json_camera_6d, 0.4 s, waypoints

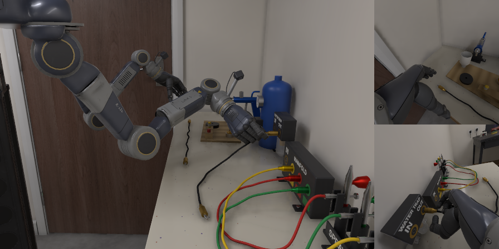R 238 36 864, 80 59 12, -8 29 -95, 9, tips 17 29 106, 18 64 108, 6 43 72, -10 41 63, -21 40 57. L -33 -112 1261, 37 93 -3, -62 23 -75, 96, tips 15 12 123, 21 -106 124, 4 -106 125, -13 -107 122, -28 -104 102. Base. Camera 1179, 0 -96 -29
{"right": {"position": [0.238, 0.036, 0.864], "rotation": [0.597, -0.753, -0.276, -0.075, 0.291, -0.954], "gripper": 0.009, "thumb": [0.017, 0.029, 0.106], "index": [0.018, 0.064, 0.108], "middle": [0.006, 0.043, 0.072], "ring": [-0.010, 0.041, 0.063], "little": [-0.021, 0.040, 0.057]}, "left": {"position": [-0.033, -0.112, 1.261], "rotation": [0.692, -0.296, -0.658, -0.618, 0.228, -0.752], "gripper": 0.096, "thumb": [0.015, 0.012, 0.123], "index": [0.021, -0.106, 0.124], "middle": [0.004, -0.106, 0.125], "ring": [-0.013, -0.107, 0.122], "little": [-0.028, -0.104, 0.102]}, "base": [0.000, 0.000, 0.000]}

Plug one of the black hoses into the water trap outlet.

{"right": {"position": [0.238, 0.036, 0.863], "rotation": [0.587, -0.762, -0.273, -0.071, 0.288, -0.955], "gripper": 0.009, "thumb": [0.017, 0.029, 0.106], "index": [0.018, 0.064, 0.108], "middle": [0.006, 0.044, 0.075], "ring": [-0.011, 0.041, 0.067], "little": [-0.022, 0.040, 0.058]}, "left": {"position": [-0.033, -0.112, 1.261], "rotation": [0.692, -0.296, -0.658, -0.618, 0.228, -0.752], "gripper": 0.096, "thumb": [0.015, 0.012, 0.123], "index": [0.021, -0.106, 0.124], "middle": [0.004, -0.106, 0.125], "ring": [-0.013, -0.107, 0.122], "little": [-0.028, -0.104, 0.102]}, "base": [0.000, 0.000, 0.000]}
